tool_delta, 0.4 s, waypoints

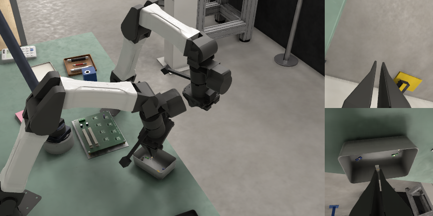R -29 852 825, 13 92 36, -86 -7 50, 5. L 96 787 994, 11 98 18, 71 -20 67, 9. Camera 916, 0 63 78, 100 0 0

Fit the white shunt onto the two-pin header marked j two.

R546464468502505564498 L518449470472492542500
